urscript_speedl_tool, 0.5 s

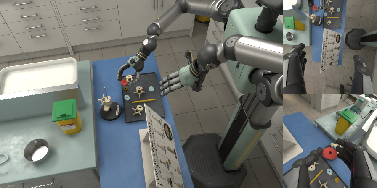R -133 989 859, -60 59 -54, -78 -30 54, 34, tips 0 -28 145, 23 25 147, 0 23 146, -23 28 147. L 121 733 587, -28 93 23, 96 25 13, 126, tips 0 76 145, 23 -74 147, 0 -74 147, -23 -74 147. Base. Camera 1274, -3 79 61, 100 4 0

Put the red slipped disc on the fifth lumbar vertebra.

speedl(in_tool([0.036, 0.060, 0.035, -0.54, -0.22, 0.40]), a=5) # right
rq_move(190) # right
set_thumb([0.000, 0.000, 0.000]) # right
set_index([0.000, 0.000, 0.000]) # right
set_middle([0.000, 0.000, 0.000]) # right
set_ring([0.000, 0.000, 0.000]) # right
speedl(in_tool([-0.001, 0.000, 0.000, 0.00, 0.00, 0.00]), a=5) # left
rq_move(0) # left
set_thumb([0.000, 0.000, 0.000]) # left
set_index([0.000, 0.000, 0.000]) # left
set_middle([0.000, 0.000, 0.000]) # left
set_ring([0.000, 0.000, 0.000]) # left
set_base([0.000, 0.000, 0.000])
